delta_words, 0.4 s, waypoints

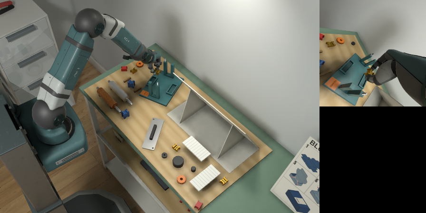R -48 1300 1248, 12 99 -7, 49 0 87, 6, tips 16 32 125, 16 62 125, 7 45 63. Base. Camera 1467, -2 78 62, 100 2 0

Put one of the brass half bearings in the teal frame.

R right 59 down 12 away 97 ccw 2 tipright 1 close 6t501517495i503483494m500500500 B500500500
